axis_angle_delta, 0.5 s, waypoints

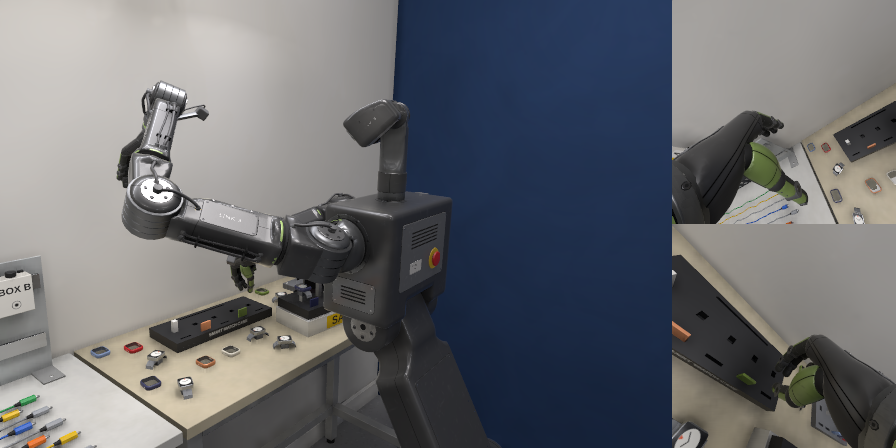R 527 -29 117, 5 -26 -97, 100 -6 6, 15, tips 15 31 125, 24 62 125, 6 62 125, -10 40 66, -22 39 59. L 498 291 462, 0 0 -100, -100 0 0, 96, tips 15 12 123, 21 -106 124, 4 -106 125, -13 -107 122, -28 -104 102. Base. Camera -532 947 657, 58 -78 -23, -80 -60 3

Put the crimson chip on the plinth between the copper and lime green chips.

right position: 0.0 -14.3 5.0; rotation: 0.10 -0.98 0.19 2.7; gripper: 1.5; thumb: 0.0 0.0 0.0; index: 0.0 0.0 0.0; middle: 0.0 0.0 0.0; ring: 0.0 0.0 0.0; little: 0.0 0.0 0.0
left position: 0.0 -0.1 0.0
base: 0.0 0.0 0.0
